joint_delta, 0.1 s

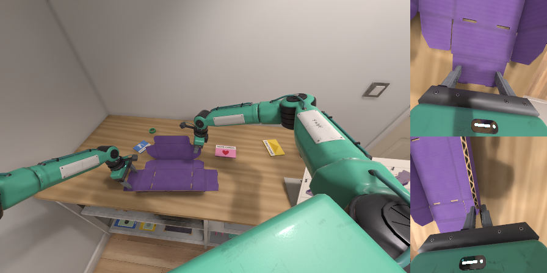R joints 79 37 -105 80 92 -57 -25, 656 -203 96, 5 20 -98, 92 -38 -3, 14. L joints 76 22 -114 61 106 -55 -80, 666 153 16, -8 -18 -98, -92 40 0, 80. Torso joints 804. Base. Head -23 45. Camera 123 -33 749, 66 -28 -70, -39 -92 0

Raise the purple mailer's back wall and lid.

R499497501494503499496486 L477488502470505512493500 T498 B500500500 E501500
